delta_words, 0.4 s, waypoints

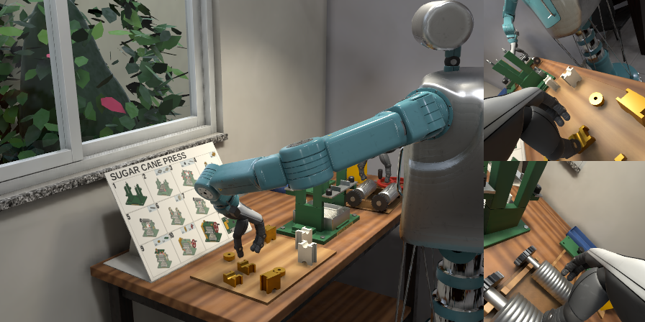R 445 554 1798, 1 100 -1, -85 1 53, 66, tips 15 6 124, 21 87 125, 4 88 125. L 3 581 1286, -3 100 -2, -75 -4 -66, 36, tips 15 -21 124, 21 -72 125, 4 -72 125. Base. Camera 647, -1 26 97, 100 2 0

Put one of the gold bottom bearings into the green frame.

R right 0 close 1t500500500i499500500m500500500 L left 5 down 3 near 4 tipaway 0 close 1t500499499i500500500m500500500
